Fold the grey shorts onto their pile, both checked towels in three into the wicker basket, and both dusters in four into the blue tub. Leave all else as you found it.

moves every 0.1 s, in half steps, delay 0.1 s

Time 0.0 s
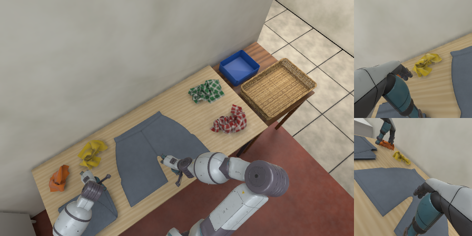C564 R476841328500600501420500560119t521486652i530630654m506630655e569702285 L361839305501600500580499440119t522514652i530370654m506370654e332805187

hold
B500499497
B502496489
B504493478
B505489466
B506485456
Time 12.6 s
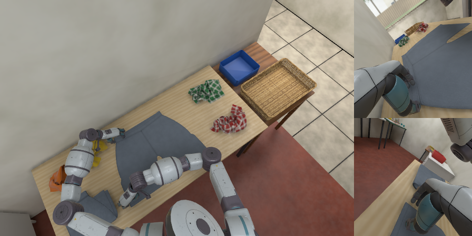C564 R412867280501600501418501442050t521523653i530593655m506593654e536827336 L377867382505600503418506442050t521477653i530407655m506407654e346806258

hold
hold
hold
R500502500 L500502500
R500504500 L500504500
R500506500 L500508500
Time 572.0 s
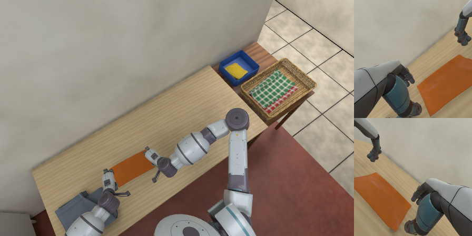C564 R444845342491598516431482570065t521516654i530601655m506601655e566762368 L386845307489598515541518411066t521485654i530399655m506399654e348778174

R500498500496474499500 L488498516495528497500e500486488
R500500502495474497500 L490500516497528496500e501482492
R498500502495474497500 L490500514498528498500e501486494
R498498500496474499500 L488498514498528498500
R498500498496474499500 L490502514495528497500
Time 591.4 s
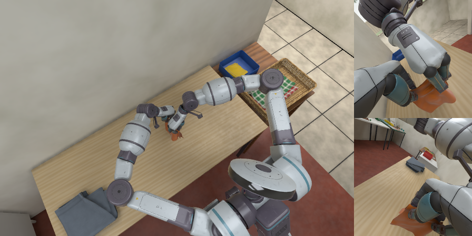C564 R485823384500600500419500442000t521547654i528567655m509566656e612753423 L472824402500600500418500442000t522454654i528434655m503439654e423765279

B503458500
B502458500
B502458500
B503458501
B503458501
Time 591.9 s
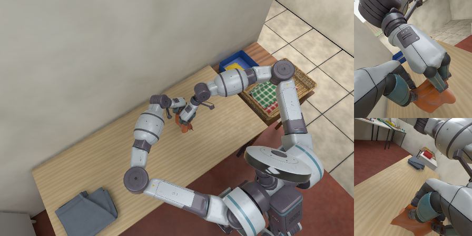C564 R502823398500600500419500442000t521547654i528567655m509566656e629753437 L490824416500600500419500442000t522454654i528434655m503439654e440765293

B503458500
B503458500
B503457500
B502457500
B502458500
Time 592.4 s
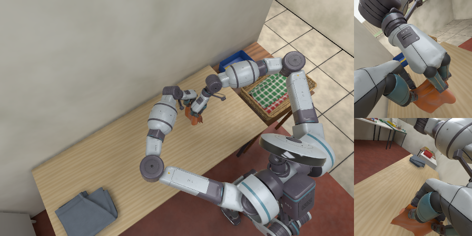C564 R520823412500600500419501442000t521547654i528567655m509566656e646753451 L507824430500600500419500442000t522454654i528434655m503439654e457765307

B502458500
B503458500
B503459500
B503460501
B502460501
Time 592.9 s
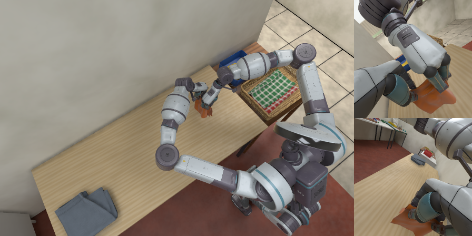C564 R537823426500600500419500442000t521547654i528567655m509566656e664753465 L524824444500600500419500442000t522454654i528434655m503439654e475765321

B502460500
B502460500
B503461500
B503462500
B503463500
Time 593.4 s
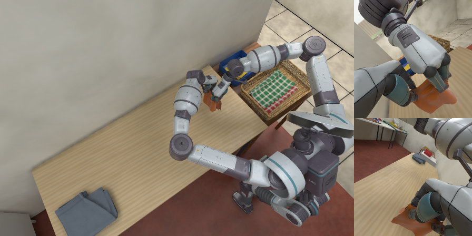C564 R553823439500600500419500442000t521547654i528567655m509566656e680753478 L540824457500600500419500442000t522454654i528434655m503439654e491765334

B502463500
B502464500
B502465500
B502466500
B502467500
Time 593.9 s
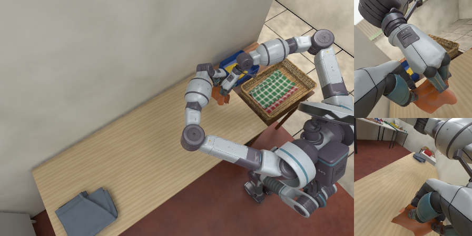C564 R568823451500600500419500442000t521547654i528567655m509566656e695753491 L555824469500600500419500442000t522454654i528434655m503439654e506765347

B502468501
B502468501
B502469500
B502471500
B502472500
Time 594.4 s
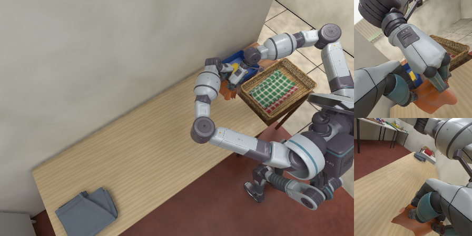C564 R581823462500600500419500442000t521547654i528567655m509566656e708753502 L568824480500600500419500442000t522454654i528434655m503439654e519765357

B502473500
B501475500
B501476500
B501477500
B502478500
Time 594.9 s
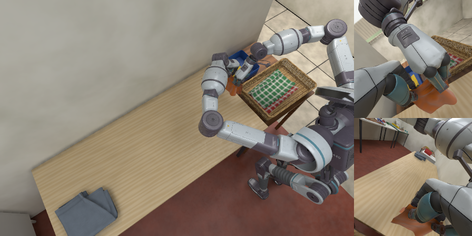C564 R592823471500600500419500442000t521547654i528567655m509566656e719753510 L579824488500600500419500442000t522454654i528434655m503439654e530765366

B502480500
B501481500
B501482500
B501484500
B501486500
